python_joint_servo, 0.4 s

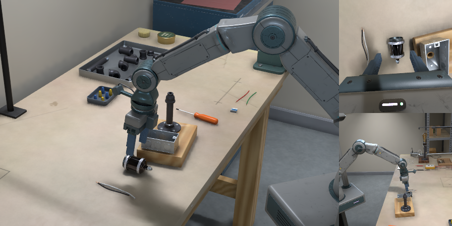R joints -57 41 -1 83 0 48 11, 404 515 93, 9 11 -99, 71 -70 -1, 66. Torso joints 567. Camera -860 886 920, 82 -30 -48, -33 -94 3
arm.servo_j([-1.003, 0.715, -0.023, 1.454, -0.003, 0.834, 0.198])
arm.gripper.move(0.066)
torso.move(0.567)

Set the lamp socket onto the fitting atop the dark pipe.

arm.servo_j([-0.997, 0.768, -0.021, 1.477, -0.005, 0.758, 0.197])
arm.gripper.move(0.058)
